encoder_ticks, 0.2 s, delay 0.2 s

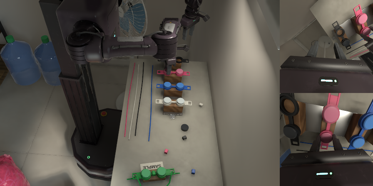R joints 92 -9 -110 85 -70 3 163, 379 112 84, 0 0 -100, 36 -93 0, 35. L joints 122 54 -129 108 -73 14 106, 462 288 196, 0 0 -100, -55 -83 0, 47. Torso joints 763. Base. Camera 425 -903 1057, -13 64 -76, 98 19 -1
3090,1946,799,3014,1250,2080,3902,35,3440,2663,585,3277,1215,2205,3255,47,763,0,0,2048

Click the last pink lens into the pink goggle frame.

3090,1947,800,3016,1250,2081,3902,47,3439,2663,585,3278,1216,2204,3256,47,763,0,0,2048
